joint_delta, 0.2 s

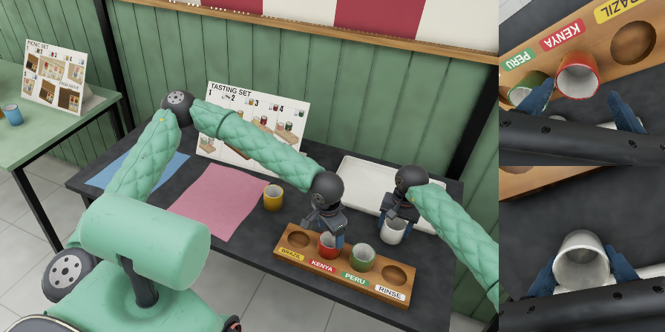R joints 106 66 -100 111 -83 91 -133, 706 -406 51, 0 1 -100, 4 100 1, 68. L joints 110 8 -95 112 96 -76 65, 559 -241 95, 16 -13 -98, 62 78 0, 82. Torso joints 490. Base. Camera -196 -357 971, 68 35 -64, 45 -89 -1

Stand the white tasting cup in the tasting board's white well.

R521511514512519528499490 L507541507501535479455504 B500500500
